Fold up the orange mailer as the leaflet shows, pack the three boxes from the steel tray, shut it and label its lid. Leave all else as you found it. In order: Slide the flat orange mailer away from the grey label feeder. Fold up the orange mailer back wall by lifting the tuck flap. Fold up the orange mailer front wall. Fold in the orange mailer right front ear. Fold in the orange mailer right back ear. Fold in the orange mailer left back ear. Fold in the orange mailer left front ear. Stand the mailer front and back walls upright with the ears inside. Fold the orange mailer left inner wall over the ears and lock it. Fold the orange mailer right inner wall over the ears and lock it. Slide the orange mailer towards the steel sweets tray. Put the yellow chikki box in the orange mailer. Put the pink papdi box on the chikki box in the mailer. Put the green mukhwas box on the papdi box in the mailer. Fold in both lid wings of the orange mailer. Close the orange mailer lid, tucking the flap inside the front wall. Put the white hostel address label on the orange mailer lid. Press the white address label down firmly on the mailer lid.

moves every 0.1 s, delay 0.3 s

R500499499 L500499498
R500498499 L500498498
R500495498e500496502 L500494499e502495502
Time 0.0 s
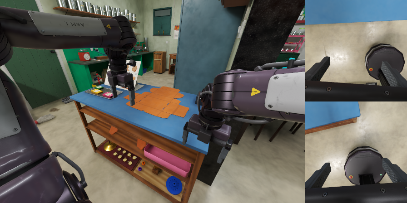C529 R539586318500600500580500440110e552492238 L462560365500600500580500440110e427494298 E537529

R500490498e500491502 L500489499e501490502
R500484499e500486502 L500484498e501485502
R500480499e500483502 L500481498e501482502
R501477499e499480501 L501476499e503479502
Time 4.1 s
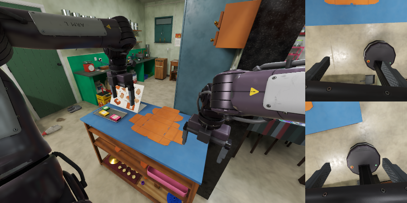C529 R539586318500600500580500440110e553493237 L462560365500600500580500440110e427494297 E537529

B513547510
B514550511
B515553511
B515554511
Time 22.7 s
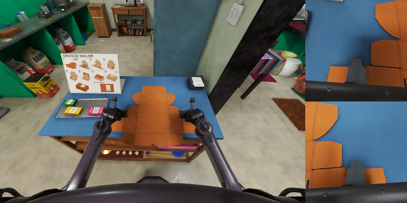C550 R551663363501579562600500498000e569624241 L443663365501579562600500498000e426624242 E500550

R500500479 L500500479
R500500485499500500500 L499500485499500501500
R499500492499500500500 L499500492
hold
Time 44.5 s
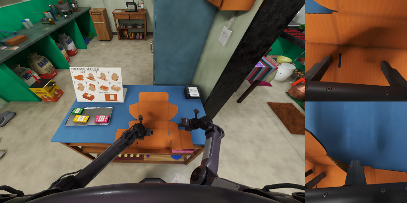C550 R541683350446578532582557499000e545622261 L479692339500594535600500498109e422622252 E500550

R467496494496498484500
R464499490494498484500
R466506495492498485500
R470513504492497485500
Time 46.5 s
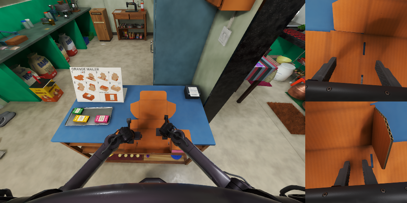C550 R516691339500595532600500500025e570623252 L463688330507594534600493499075e415621239 E500550

L479498462500500497460
L490499458500500498460
L500501460500500500460
L509502466500500501469
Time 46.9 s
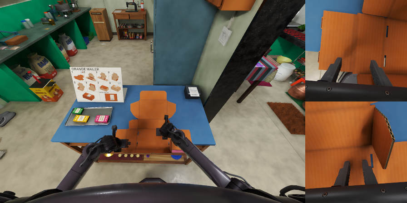C550 R516691339500595532600500500025e570623251 L449687317513593534599486500053e409616222 E500550

L524504481
L534506495500500500500
L525504501
L510501501
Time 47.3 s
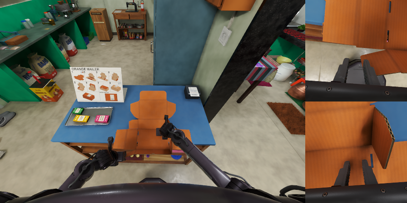C550 R516691339500595532600500500025e570623252 L450687301513593534599486499025e403608209 E500550

hold
hold
hold
hold
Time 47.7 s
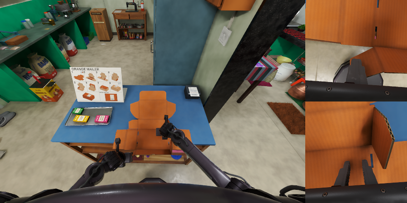C550 R516691339500595532600500500025e570623252 L458689301513593534599486500000e405610210 E500550

L498500519500499500500
L497500538
L502499539
L508499529
L515499522
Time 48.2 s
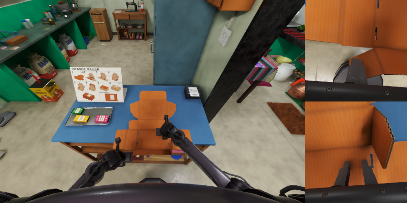C550 R516691339500595532600500500025e570623252 L458689305513593534599486500000e407612212 E500550

L521499518
L523499513
L524500507
L526500499
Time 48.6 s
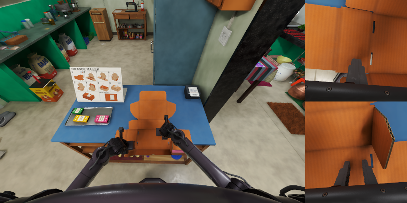C550 R516691339500595532600500500025e570623251 L461689318513593534599486500000e414619222 E500550

L528500491
L526502481
L521504475
L511504481
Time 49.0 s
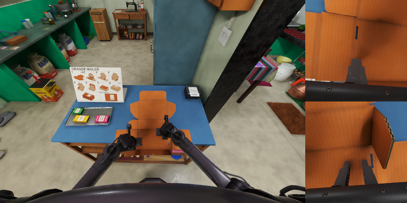C550 R515691339500595532600500500025e570623251 L472689322513593534599486500000e417621228 E500550

L501501496
L488495517500500499500e505501500
L475491531500500497500e513504499
L463492530500500493500e518504491
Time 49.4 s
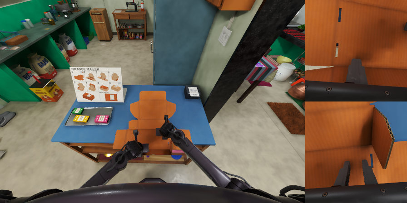C550 R515691339500595532600500500025e570623252 L480690314513593534599486500000e414620229 E500550

L456495522500500490500
L457497524499500488500
L461499530498501486500
L466499536498501484500
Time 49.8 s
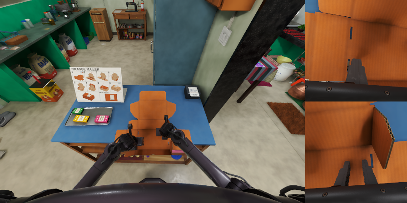C550 R515692339500595532600500500025e570623251 L471687324518592534598481500000e419622227 E500550

L469498539498501483500
L475498542499501484500
L483499544499500487500
L492501546499500489500
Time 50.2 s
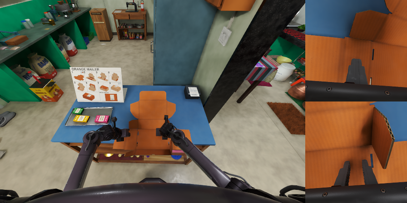C550 R515692339500595532600500500025e570623252 L453687337537587533592461500000e426624237 E500550

L500503546500500491500
L501502530500500495500
L501501510
hold
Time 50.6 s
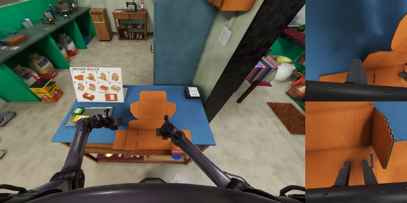C550 R516692338500595532600500500025e570623251 L446687356556577531581441500000e422619263 E500550

hold
hold
Le493498501
Le485495501
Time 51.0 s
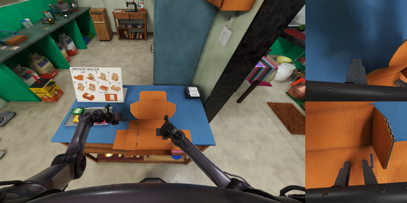C550 R516692338500595532600500500025e570623251 L446687364559574531578438500000e421614272 E500550

Le482492502
Le483491503
Le484491503
Le484490504
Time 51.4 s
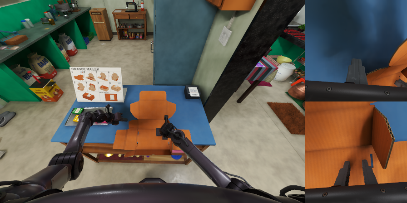C550 R516691338500595532600500500025e570623251 L446687364559575531578438500000e418613272 E500550

Le485489504
Le486489505
Le486489505
Le487488505
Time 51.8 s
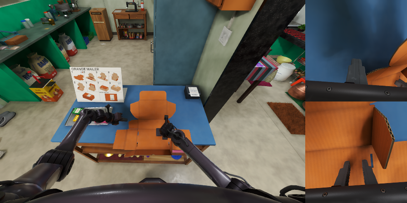C550 R516691338500595532600500500025e570623251 L446687364559575531578438501000e410610273 E500550

Le488487506
Le489487506
Le489487507
Le490487507
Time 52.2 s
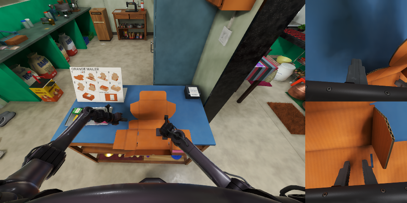C550 R516691338500595532600500500025e570623251 L446687364559575531578438501000e404605274 E500550

Le491487507
Le493486508
Le494486508
Le494486508
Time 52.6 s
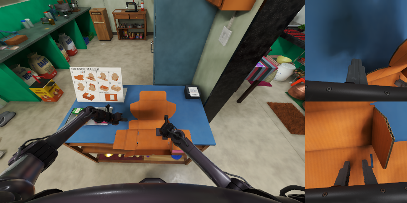C550 R516691338500595532600500500025e570623251 L446687364559575531578438501000e398599277 E500550

Le495486509
Le496486509
L508501498
L520505495e505501503
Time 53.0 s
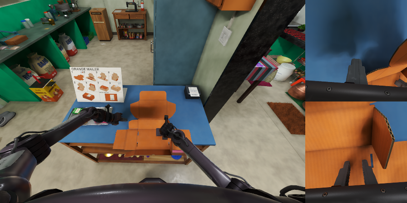C550 R516691338500595532600500500025e570623251 L446687364559575531578438500000e395593280 E500550

L522503488e501502498
L512493481e488497489
L504487474500500501500e480494482
L505487467500500503500e478491480
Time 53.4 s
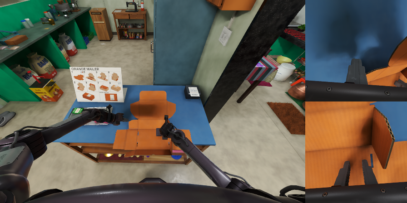C550 R516691338500595532600500500025e571623251 L450688363559575531578438501000e394590282 E500550

L509490465500500506500e482491484
L515495468500500510500
L522498478499501513500
L527497491498501515500
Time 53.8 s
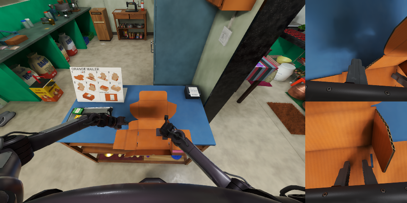C550 R516692338500595532600500500025e571623251 L453684353557576531580440501000e387587275 E500550

L532495497497501516500
L535496492495502516500
L534502493493503516500
L531510501492503516500
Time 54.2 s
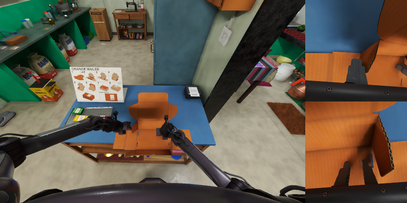C550 R516691339500595532600500500025e571623251 L461682344542586530589455501000e386587275 E500550

L527516509492502516500e559507537
L522520512492501514500
L515516510494500510500
L507508504497500504500
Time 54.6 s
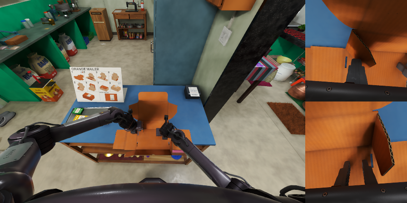C550 R516691338500595532600500500025e570623251 L475684342521596521598478501000e402591288 E500550

L499499496504500500500
L494495484512499498500
L492488478515500498500
L493482479511504499500
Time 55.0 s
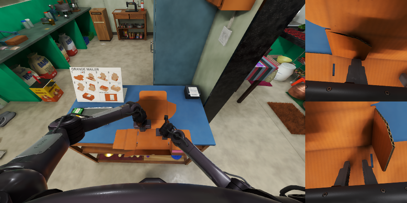C550 R515692338500595532600500500025e570623251 L481690346507599512600493501000e420592297 E500550

L495477486505508502500
L496473492499512505500e493485507
L497473496496515506500
L496477498495517506500
